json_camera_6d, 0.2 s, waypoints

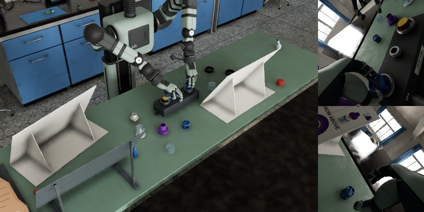R 76 -30 1577, 29 84 47, 83 3 -56, 51, tips 12 8 105, 20 71 105, 5 71 105, -8 34 55. L 165 -121 1761, 0 79 61, -24 -59 77, 31, tips 12 -17 104, 20 -62 105, 5 -61 105, -9 -36 47. Base. Camera 1097, 0 -78 -62
{"right": {"position": [0.076, -0.030, 1.577], "rotation": [0.483, -0.548, 0.683, 0.828, 0.030, -0.560], "gripper": 0.051, "thumb": [0.012, 0.008, 0.105], "index": [0.020, 0.071, 0.105], "middle": [0.005, 0.071, 0.105], "ring": [-0.008, 0.034, 0.055]}, "left": {"position": [0.165, -0.121, 1.761], "rotation": [-0.971, 0.145, -0.187, -0.237, -0.594, 0.769], "gripper": 0.031, "thumb": [0.012, -0.017, 0.104], "index": [0.020, -0.062, 0.105], "middle": [0.005, -0.061, 0.105], "ring": [-0.009, -0.036, 0.047]}, "base": [0.000, 0.000, 0.000]}

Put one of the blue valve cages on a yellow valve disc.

{"right": {"position": [0.078, -0.028, 1.576], "rotation": [0.482, -0.545, 0.686, 0.831, 0.036, -0.556], "gripper": 0.051, "thumb": [0.012, 0.007, 0.105], "index": [0.020, 0.071, 0.106], "middle": [0.005, 0.071, 0.105], "ring": [-0.008, 0.034, 0.055]}, "left": {"position": [0.164, -0.120, 1.761], "rotation": [-0.972, 0.145, -0.187, -0.237, -0.595, 0.768], "gripper": 0.016, "thumb": [0.013, -0.027, 0.102], "index": [0.019, -0.055, 0.104], "middle": [0.005, -0.058, 0.104], "ring": [-0.009, -0.036, 0.047]}, "base": [0.000, 0.000, 0.000]}
